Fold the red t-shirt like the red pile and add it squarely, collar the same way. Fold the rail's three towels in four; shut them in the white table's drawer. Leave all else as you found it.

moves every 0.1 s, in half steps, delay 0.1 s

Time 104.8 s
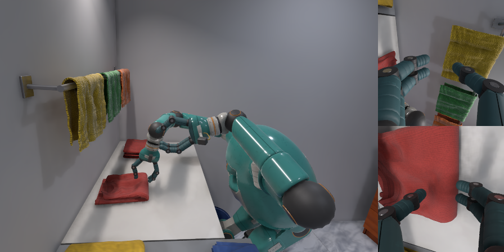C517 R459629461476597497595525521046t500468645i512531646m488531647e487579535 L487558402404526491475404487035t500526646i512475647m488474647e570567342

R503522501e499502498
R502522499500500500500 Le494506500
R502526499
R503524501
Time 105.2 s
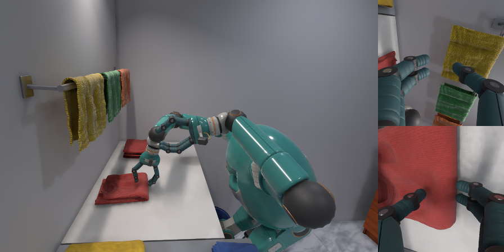C517 R459635461476597497595524521046t500468645i512531646m488531647e487580536 L487558402404526491475404487035t500526646i512475647m488474647e570567341

R503520501
R503520501 L500500500
R500516500
R500512500
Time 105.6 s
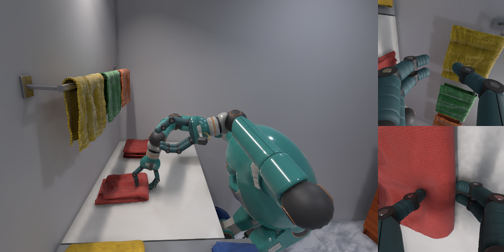C517 R460639461476597497595524521046t500468645i512531646m488531646e487583536 L487558402404526491475404487035t500526646i512475647m488474647e569567341

R500510500
hold
Rm500502501
Ri500501501
Rm500502502
Rm500503502
hold
Rt500504500i500495500m500496501
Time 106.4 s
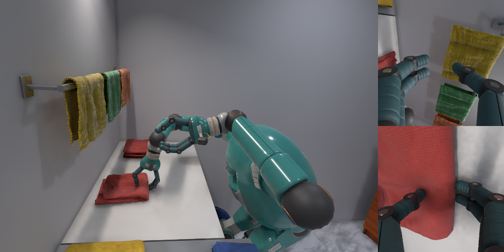C517 R460639461476597497595524521045t500468645i512530646m488530646e487584536 L487558402404526491475404487035t500526646i512475647m488474647e569567341

R496510499
R493508498t500504500i500495500m500496500
R491508499t500504500i500495500m500496500
R491506499t500504500i500495500m500496500
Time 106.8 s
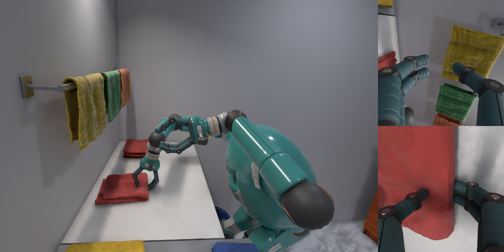C517 R459639461476597497595524521037t500472645i512525646m488525646e487584536 L487558402404526491475404487035t500526646i512475647m488474647e569567341

R491506499t500504500i500495500
Rt500504500i500495500m500497501
R494504500t500504500i500496500m500497501
R491504499t500504500i500496500m500497501
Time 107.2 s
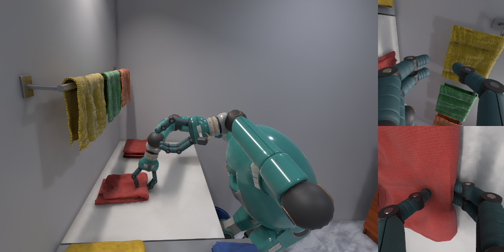C517 R458640460476597497595524521027t500477645i512520646m488521646e487584535 L487558402404526491475404487035t500526646i512475647m488474647e569567341

R493504498t500504500i500495500m500496500
R494504500t500504500m500496500
R494504500t500504500i500495500
R493502498t500504500i500495500m500497501
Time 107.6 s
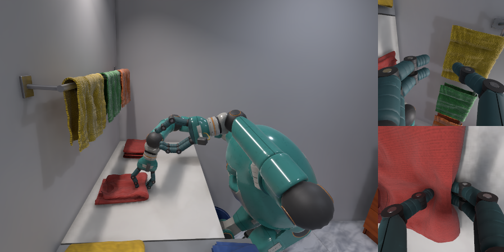C517 R456640460476597497595524521018t500481645i512515647m488516646e487585535 L487558402404526491475404487035t500526646i512475647m488474647e569567341

R493502498t500504500i500495500m500497501
R493502498t500504501i500495500m500496501
R493502498t500504500i500494499m500495500
Rt500505500i500494500m500495500
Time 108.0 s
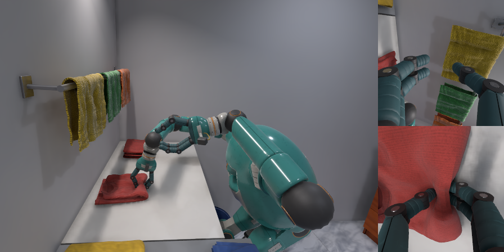C517 R455640460476597497595524521011t500485646i512511647m488513647e487585534 L487558402404526491475404487035t500526646i512475647m488474647e569567341

Rt500506500i500494500m500494500
R498502501i500493500m500494500
Rt500501499i500492498m500493499
Ri500495498m500492499
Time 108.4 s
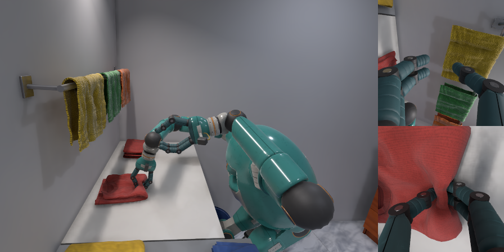C517 R455640460475597497595525521006t500487647i512509649m488510648e487585534 L487558402404526491475404487035t500526646i512475647m488474647e569567341

Rm500492499
Rm500492499
Rt500513495i500489495m500491495
Rt500524489i500481491m500484491
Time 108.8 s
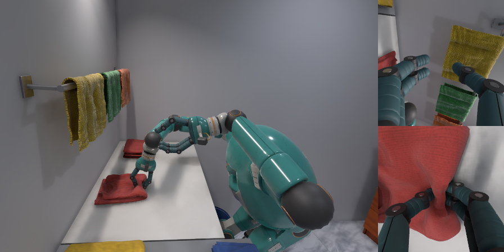C517 R455640460475597497595525521005t500484646i512507648m488505648e487585534 L487558402404526491475404487035t500526646i512475647m488474647e569567341

Rt500531482i500475486m500478486
Rt500530483i500477487
hold
Rt500528484m500479488
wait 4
R498490501
R498478501501500502500
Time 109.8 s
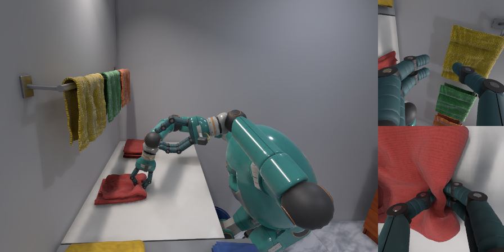C517 R455640460475597497595525521000t500487645i512505647m488504647e487585534 L487558402404526491475404487035t500526646i512475647m488474647e569567341

R497472499499500504500
R497470499499500504500
R496470499499500504500e503478501
R496468499499500504500e503472497
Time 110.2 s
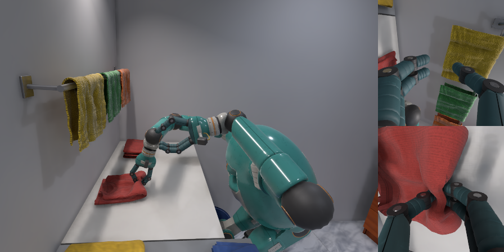C517 R454634460473596497594527521000t500487645i512504647m488504646e487582534 L487558402404526491475404487035t500526646i512475647m488474647e569567341

R496466499499500504500e503478501
R496464499499500504500 Le499500503
R496464499
R494456500499500504500
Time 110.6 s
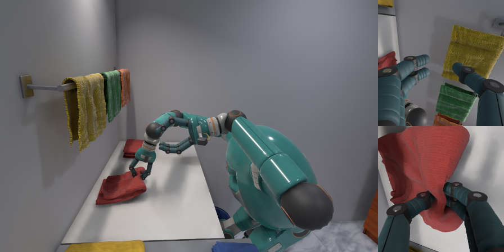C517 R453627460470595497593530521000t500487645i512504647m488504646e488577534 L486558402404526491475404487035t500526646i512475647m488474647e569567342

R494460500
R491456499501500502500
R489452499501500502500
R489450499
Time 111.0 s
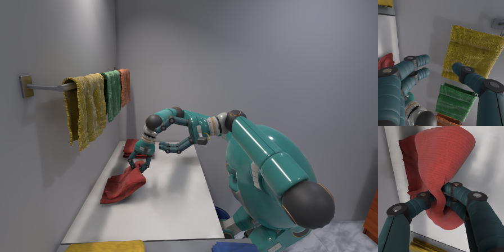C517 R452618459468595496593532521000t500487645i512504646m488504646e488572533 L486558402404526491475404487035t500526646i512475647m488474647e570567342

R492450501499500503500
R492448503499502504500
R492444507501504502500
R497442509500508500500
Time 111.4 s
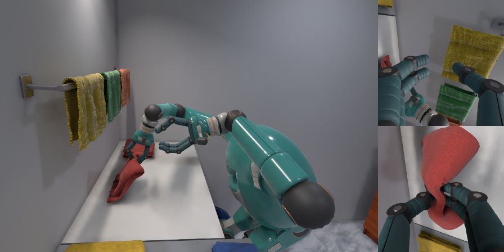C517 R449606460466594496592534520000t500487645i512504646m488504646e490567532 L486558402404526491475404487035t500526646i512475647m488474647e570567342

R498438513500510500500
R497436518499510498500
R498444520499512498500
R498454520500512500500e513468502
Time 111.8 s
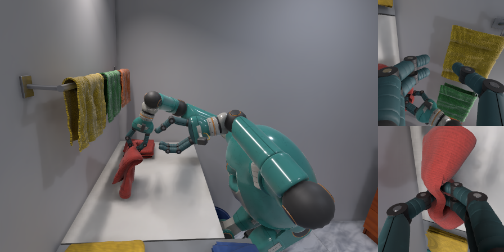C517 R449593463467594498593533514000t500488645i512504646m488504646e492561531 L487558402404526491475404487035t500526646i512475647m488474647e570567342

R498466520500516500500e511474503
R499476523500520500500
R500482525501522497500
R498484526501522497500
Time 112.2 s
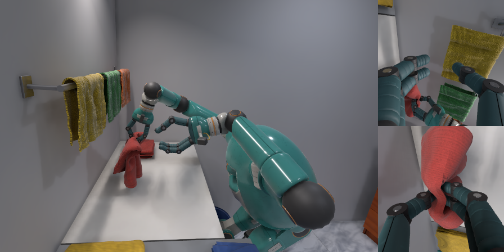C517 R449585467467595502595533502000t500488645i512504646m488504646e494556531 L487558402404526491475404487035t500526646i512475647m488474647e569567342

R498486526501522497500e508484506
R498488526502520499500e511476509
R499488528500520500500e507482508
R499490528499520498500e505490509
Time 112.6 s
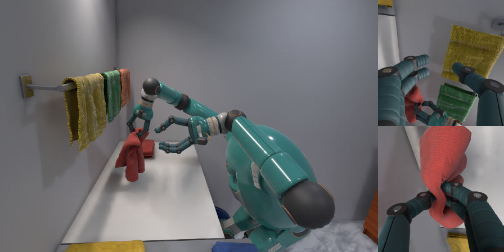C517 R448582473470595508594531487000t500488645i512504646m488504646e496552532 L486558402404526491475404487035t500526646i512475647m488474647e570567342

R499492528501518497500
R500492525502516499500
R500494525500516500500
R500496525500516500500
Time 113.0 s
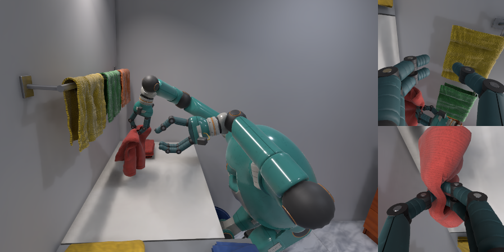C517 R448580480472595512592530474000t500488645i512504646m488504646e496551534 L486558402404526491475404487035t500526646i512475647m488474647e569567342

R500496525501514497500
R500496525501514497500e506490511
R499498523500514500500e509486514
R501498523500512500500e506488511
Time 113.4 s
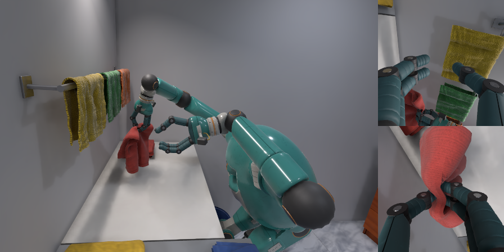C517 R448579485475596515589529464000t500488645i512504646m488504646e497550537 L486558402404526491475404487035t500526646i512475647m488474647e570567342

R501498523501512497500e506494513
R501498521501512497500
R500500513
R499500504
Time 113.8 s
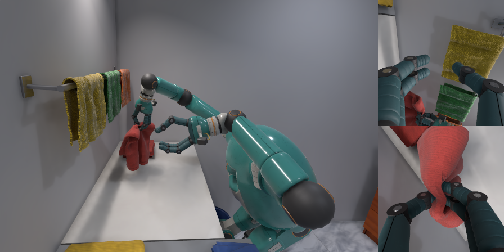C517 R448579490478596518585528456000t500488645i512504646m488504646e498548540 L486558402404526491475404487035t500526646i512475647m488474647e570567342

hold
hold
hold
hold
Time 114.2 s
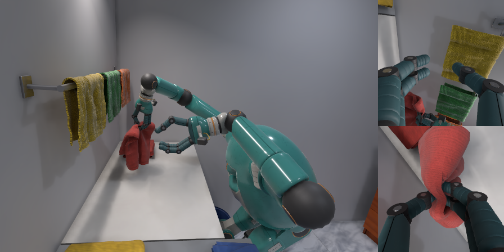C517 R448579491478596518585528455000t500488645i512504646m488504646e498548540 L486558402404526491475404487035t500526646i512475647m488474647e570567342

hold
hold
hold
hold
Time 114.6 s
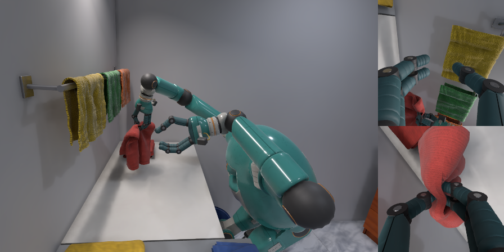C517 R448579491478596518585528455000t500488645i512504646m488504646e498548540 L486558402404526491475404487035t500526646i512475647m488474647e570567342

hold
hold
hold
hold
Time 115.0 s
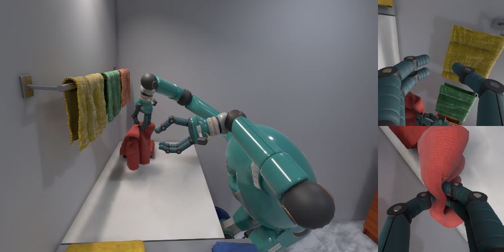C517 R448579491478596518585528455000t500488645i512504646m488504646e498548540 L486558402404526491475404487035t500526646i512475647m488474647e570567342

hold
hold
hold
hold
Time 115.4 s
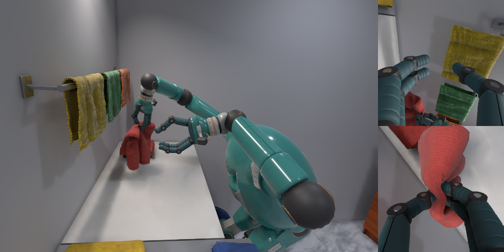C517 R448579491478596518585528455000t500488645i512504646m488504646e498548540 L486558402404526491475404487035t500526646i512475647m488474647e570567342

hold
hold
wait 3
R498498513501506502500
R497496524501510502500
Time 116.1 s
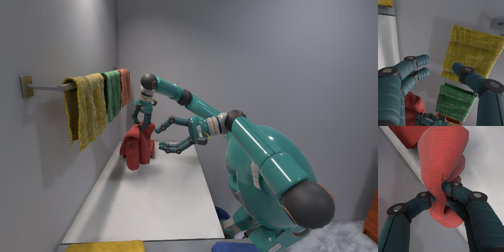C517 R448579491478596518585528455000t500488645i512504646m488504646e498548540 L486558402404526491475404487035t500526646i512475647m488474647e570567342

R497494530501512502500
R496496531501512502500
R494496532501512502500
R494496534501514504500
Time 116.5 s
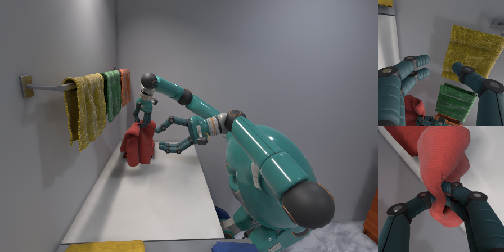C517 R447578497478595520580530448000t500488645i512504646m488504646e499548544 L487558402404526491475404487035t500526646i512475647m488474647e570567342

R495494537501514504500
R494494540501514502500
R493494542501516502500
R494494544501518504500
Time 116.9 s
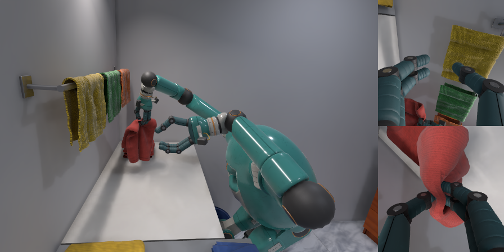C517 R446577505478595523574532441000t500488645i512504646m488504646e499548548 L487558402404526491475404487035t500526646i512475647m488474647e570567341

R492496547501518504500e509494522
R491496549501520504500
R490494552501520504500
R489494556503520503500
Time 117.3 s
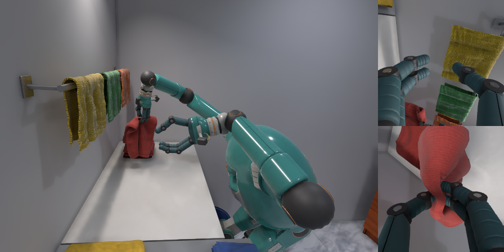C517 R444576515479594527564534431000t500488645i512504646m488504646e501548553 L487558402404526491475404487035t500526646i512475647m488474647e569567342

R487496557504522505500
R488498559502522506500
R488500561502520506500
R488500561504518505500
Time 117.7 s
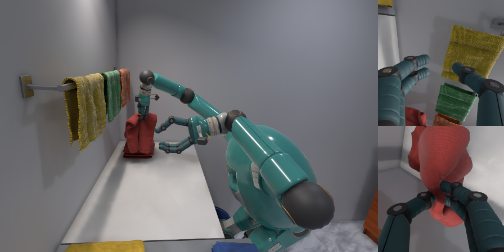C517 R441575528481593531551537422000t500488645i512504646m488504646e502549558 L486558402404526491475404487035t500526646i512475647m488474647e569567342

R486500559504516505500e509498520
R486500559502516506500
R486498559502516506500
R485500558504516505500
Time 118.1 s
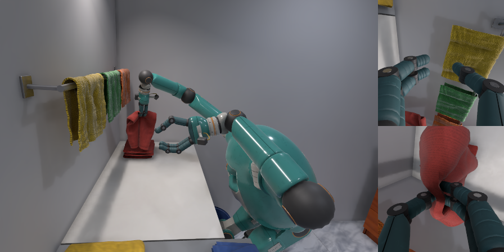C517 R438575542482592535539540417000t500488645i512504646m488504646e504549564 L486558402404526491475404487035t500526646i512475647m488474647e569567342

R487500555504514505500
R488500552504514505500
R487500551504514505500
R487500549501512504500
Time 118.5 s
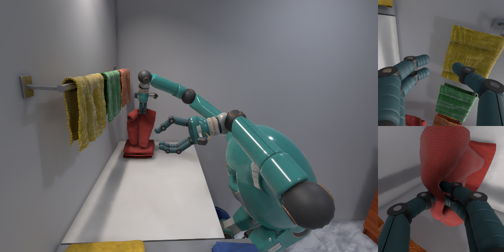C517 R435575554483590539528543414000t500488645i512504646m488504646e505551567 L486558402404526491475404487035t500526646i512475647m488474647e570567342

R488500546501512504500
R489500542504512505500
R489500537504510505500
R491500537501508504500e501498504
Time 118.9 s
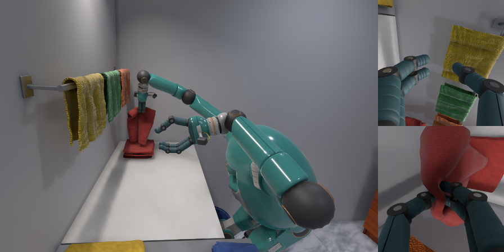C517 R433575565484589542518545413000t500488645i512504646m488504646e505552568 L486558402404526491475404487035t500526646i512475647m488474647e569567342

R490500535501508504500e500494500
R490500533503508503500
R491500530503508503500
R492502528501508502500
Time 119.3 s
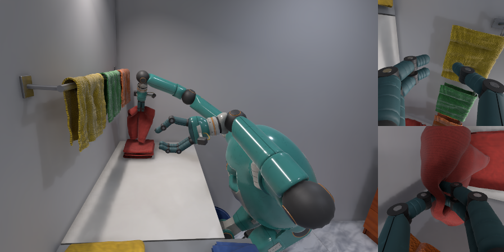C517 R430575573485588545512547412000t500488645i512504646m488504646e505552569 L487558402404526491475404487035t500526646i512475647m488474647e570567342

R496500518501506502500
hold
hold
hold
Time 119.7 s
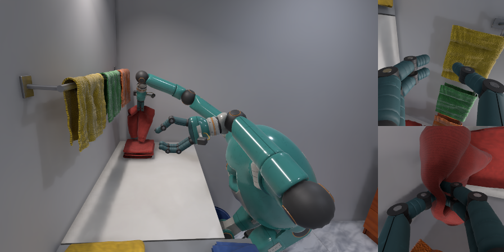C517 R429576577485588546507547412000t500488645i512504646m488504646e504552568 L486558402404526491475404487035t500526646i512475647m488474647e570567342

hold
hold
hold
hold
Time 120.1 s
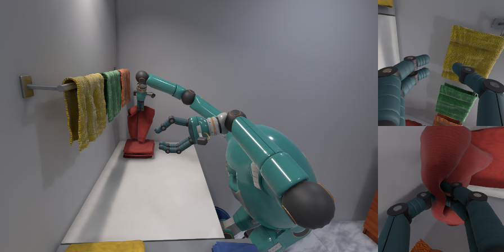C517 R429576577485588546507547412000t500488645i512504646m488504646e504552568 L486558402404526491475404487035t500526646i512475647m488474647e570567342

hold
hold
hold
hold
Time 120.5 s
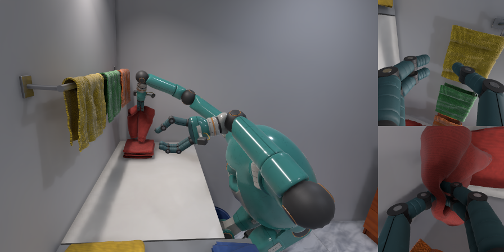C517 R429576577485588546507547412000t500488645i512504646m488504646e504552568 L486558402404526491475404487035t500526646i512475647m488474647e570567342

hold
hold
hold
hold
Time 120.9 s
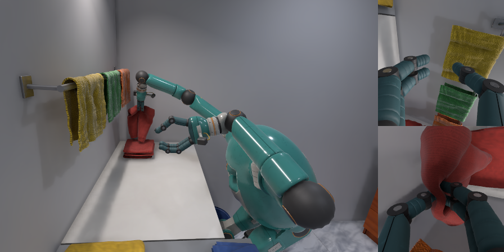C517 R429576577485588546507547412000t500488645i512504646m488504646e504552568 L486558402404526491475404487035t500526646i512475647m488474647e570567342

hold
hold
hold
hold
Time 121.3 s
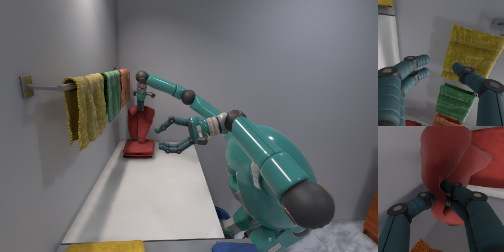C517 R429576577485588546507547412000t500488645i512504646m488504646e504552568 L486558402404526491475404487035t500526646i512475647m488474647e570567342

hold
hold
L482512508501504496500t500508500i500492500m500493500
L463522516503510489500t500513500i500487500m500488500
L454528521504514486500
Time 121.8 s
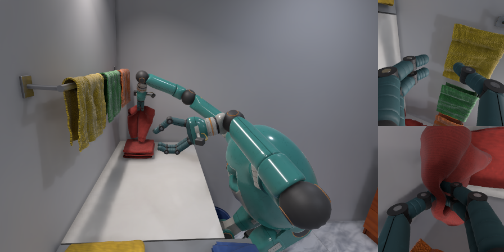C517 R429576577485588546507547412000t500488645i512504646m488504646e504552568 L484560403404529494472405487042t500530646i512471647m488471647e568567342

L456530525504516486500m500493500
L454532528505518484500
L452534533505518484500
L449538538504520482500
